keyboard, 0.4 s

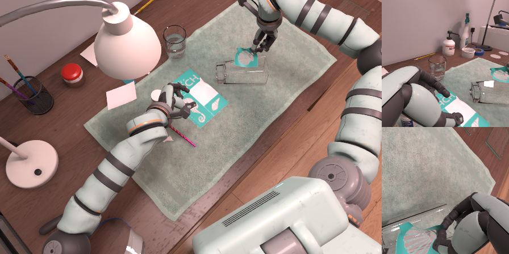R 195 784 582, -38 84 -39, 75 53 41, 0, tips 15 31 92, 16 40 91, 6 38 52. L -1 744 412, 68 67 29, 39 0 -92, 18, tips 13 -18 104, 13 -61 105, 5 -36 62. Camera 1658, 0 92 40, 100 0 0

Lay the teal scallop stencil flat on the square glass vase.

R> d2 f14 q5
